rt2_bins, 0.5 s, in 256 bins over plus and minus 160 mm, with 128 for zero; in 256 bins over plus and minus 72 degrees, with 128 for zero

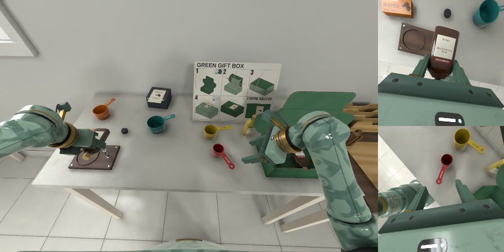R 389 -206 1033, 29 42 -86, 85 -52 3, 69. L 409 331 1037, 39 0 -92, 0 -100 0, 55. Base. Head 0 49. Camera 113 0 1477, 66 0 -75, 0 -100 0

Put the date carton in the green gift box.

0 123 140 129 128 130 133 96 128 128 128 128 128 128 152 128 128 128 128 128
